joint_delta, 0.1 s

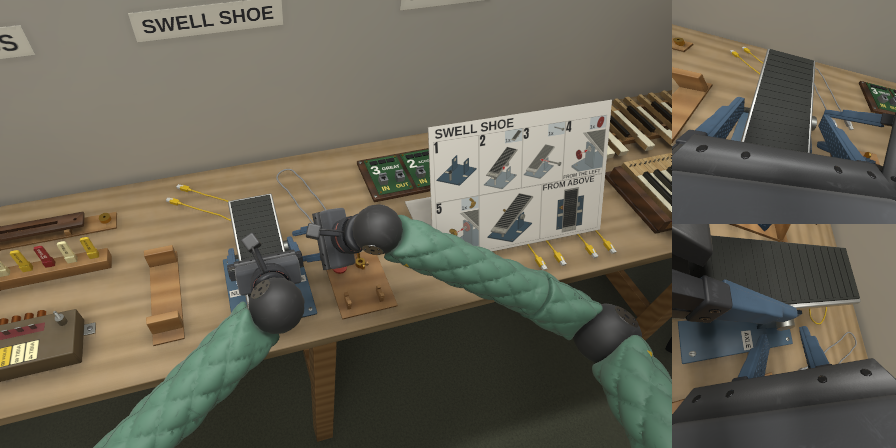R joints 72 23 -59 95 -121 67 -35, 915 90 85, 52 54 -66, 80 -4 60, 43. L joints 72 44 -63 113 -153 75 61, 905 174 117, 90 -3 -44, -4 -100 0, 105. Torso joints 481. Base. Camera 317 224 881, 61 -21 -77, -31 -95 2

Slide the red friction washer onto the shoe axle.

R498546515564519521516500 L520494509514533530487460 B500500500
